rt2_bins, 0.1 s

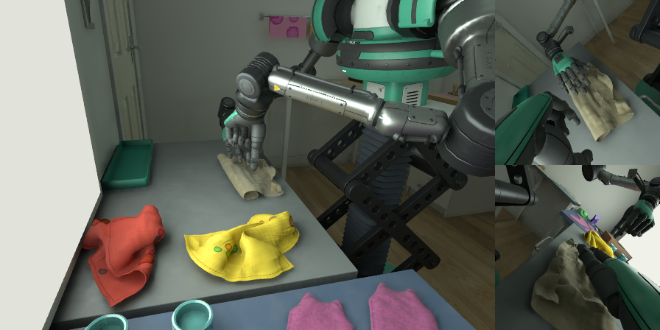R 374 -107 722, 1 37 -93, -7 93 37, 28, tips 55 104 74, 27 144 97, 4 150 106, -17 145 97, -40 123 85. L 404 113 837, -1 -1 -100, 3 100 -1, 25, tips 15 -19 124, 15 -74 125, 6 -43 74, -10 -40 66, -21 -39 59. Base. Camera 562 718 1089, -22 -89 -39, -97 23 2

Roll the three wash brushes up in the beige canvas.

0 128 128 127 128 128 128 180 128 128 128 128 128 128 128 128 128 128 128 128 128 128 128 128 128 128 128 128 128 189 128 128 128 128 128 128 128 128 128 128 128 128 128 128 128 128 128 128
